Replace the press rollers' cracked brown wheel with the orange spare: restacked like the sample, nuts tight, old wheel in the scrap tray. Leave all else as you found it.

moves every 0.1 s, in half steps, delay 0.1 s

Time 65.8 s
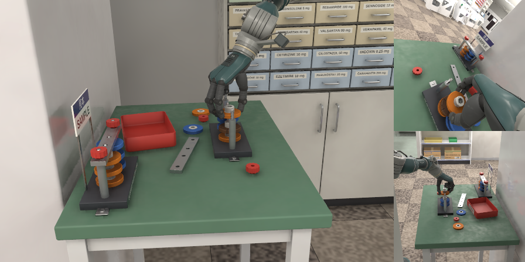C522 R517570478500600500415500447048t515513624i524576626m506577625r491541558l479540552e570502565

R491426467r499501498l500501499e475464484
R483444441e459476461
R475486420502502500500e449502438
R470528408r500502499e449528422
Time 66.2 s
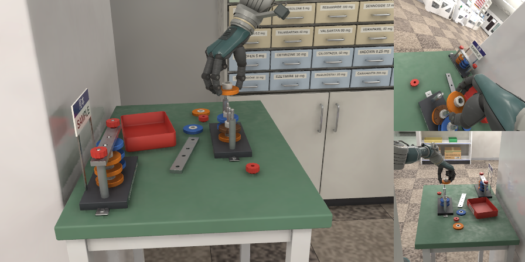C522 R514558469500600500415500447048t515513624i524576626m506577625r490542556l478541551e562498557

R472556410e457540417
R477568418e469546420
R480578423e479552421
R480584429e488556423
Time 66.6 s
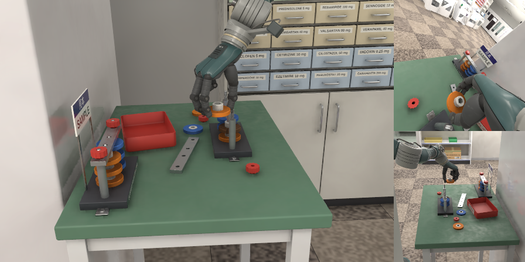C522 R507573448501600501415501448048t515513624i524576626m506577625r490543556l478541551e555507539

R483590437e494554426
R485590445e500552432
R491576467e506544451
R497558486e510532473
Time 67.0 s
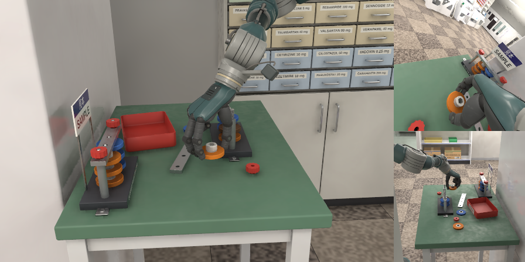C522 R504591437501600501415501448048t515513624i524576626m506577625r490543556l478541551e554518524

R502532498t500520497i499490498m501491498e507518489
R502514500e504508496
hold
hold
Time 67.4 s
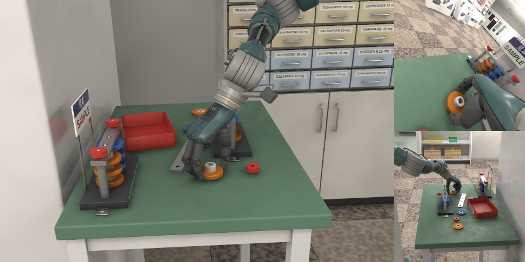C522 R503595437500600501415500448048t513513624i524576625m507577625r490543556l478541551e555520523

hold
R504502498t501510499i499495499m500495499
Rt501500500i500500501m500499500
R502502498t500499500i500501500m500501500
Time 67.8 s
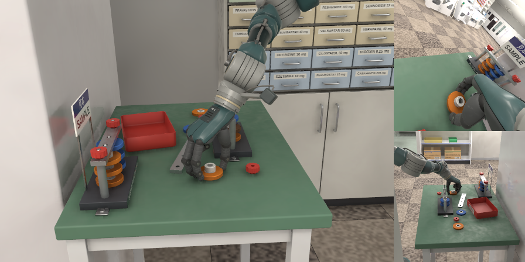C522 R504596437500600501415500448051t514512624i524577626m507578625r490543556l478541551e555520523

Rt500499500i500501500m500502500
Rt500499500i500502500m500502500
R502496500t500498500i500503500m500503500
R502470500t500493500i500511500m500510500r500498504l500499502
